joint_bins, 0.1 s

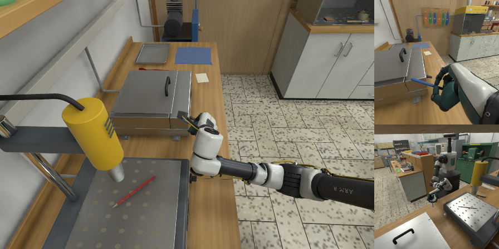R joints 19 35 95 -25 -100 118, 448 -586 152, 47 -44 -76, -53 -83 16, 0, tips 18 37 106, 21 54 108, 6 45 63, -11 43 56, -22 42 51. Torso joints 358. Camera 432 -49 718, 5 -69 -72, -100 -5 -2

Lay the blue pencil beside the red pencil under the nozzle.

131 116 131 118 134 116 1 128 128 128 128 128 128 128 128 128 128 128 128 128 128 128 128
